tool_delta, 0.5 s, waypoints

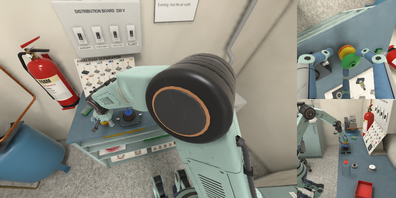R -261 512 328, -28 93 23, -72 -37 59, 63, tips 0 -46 147, 32 15 147, -33 17 148. Base. Head -11 46. Camera 573, 0 72 70, 100 0 0

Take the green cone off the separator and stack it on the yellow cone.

R500495512501501500486t500500500i481497495m519496495 B500500500 E499500
